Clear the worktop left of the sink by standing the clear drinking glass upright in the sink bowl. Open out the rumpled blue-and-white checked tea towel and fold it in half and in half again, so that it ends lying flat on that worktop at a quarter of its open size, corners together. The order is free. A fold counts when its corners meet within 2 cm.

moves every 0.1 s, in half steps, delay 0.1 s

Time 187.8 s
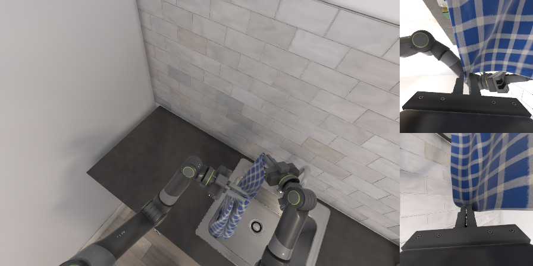C556 R579678348477541589403500475002e568700245 L554678306588513455546492588011e467727301

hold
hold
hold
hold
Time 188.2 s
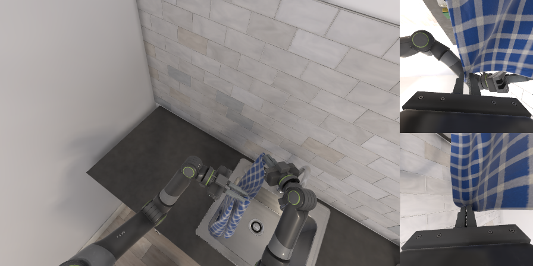C556 R579678348477541589403500475002e568700245 L554678306588513455546492588011e467727301

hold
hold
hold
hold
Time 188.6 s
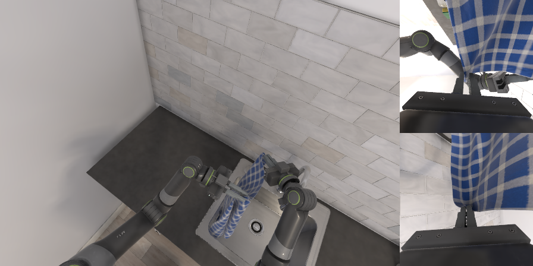C556 R579678348477541589403500475002e568700245 L554678306588513455546492588011e467727301

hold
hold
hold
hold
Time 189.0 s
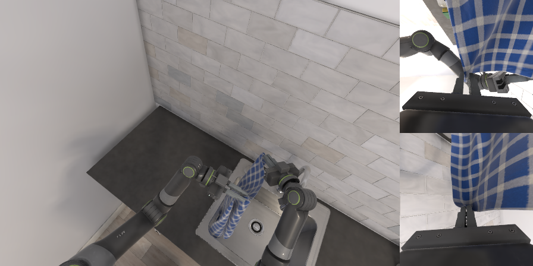C556 R579678348477541589403500475002e568700245 L554678306588513455546492588011e467727301

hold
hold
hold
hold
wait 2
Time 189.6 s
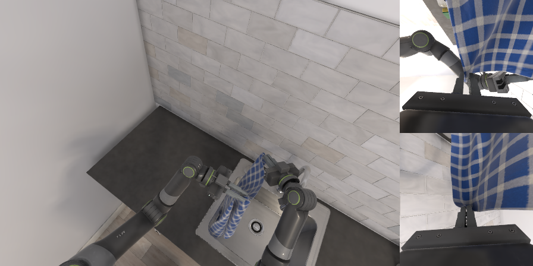C556 R579678348477541589403500475002e568700245 L554678306588513455546492588011e467727301

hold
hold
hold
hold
